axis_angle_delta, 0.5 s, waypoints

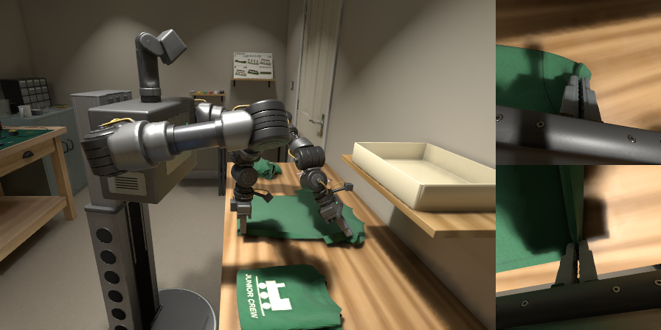R 356 -14 25, 0 -1 -100, 21 -98 0, 5. L 712 -2 51, 62 -17 -77, -26 -96 0, 3. Base. Camera 485 -828 566, -13 93 -34, 99 15 2

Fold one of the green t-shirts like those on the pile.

right position: -0.3 1.1 1.0; rotation: -0.97 -0.18 -0.16 2.6; gripper: 0.0
left position: -1.1 4.3 2.0; rotation: 0.01 0.09 1.00 12.5; gripper: 0.0
base: 0.0 0.0 0.0
